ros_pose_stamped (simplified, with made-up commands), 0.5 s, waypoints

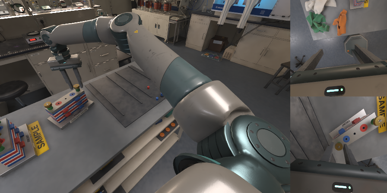R 778 -163 140, 0 0 -100, 45 89 0, 39. L 385 379 380, -1 -1 -100, 0 -100 1, 128. Base. Head -43 42. Camera 116 -56 570, 54 -51 -68, -69 -73 0
right_pose: {position: {x: 0.7781, y: -0.1629, z: 0.1395}, orientation: {x: 0.230, y: 0.973, z: 0.000, w: 0.001}}
right_gripper: {position: 0.0390}
left_pose: {position: {x: 0.3850, y: 0.3786, z: 0.3802}, orientation: {x: 1.000, y: 0.000, z: -0.003, w: 0.003}}
left_gripper: {position: 0.1280}
base: {forward: 0.0000, left: 0.0000, turn_left: 0.000}
head: {pan: -0.756, tilt: 0.739}

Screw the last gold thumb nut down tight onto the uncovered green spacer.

right_pose: {position: {x: 0.7788, y: -0.1628, z: 0.1398}, orientation: {x: -0.360, y: 0.933, z: 0.001, w: 0.000}}
left_pose: {position: {x: 0.3850, y: 0.3786, z: 0.3801}, orientation: {x: 1.000, y: 0.000, z: -0.003, w: 0.003}}
head: {pan: -0.754, tilt: 0.739}
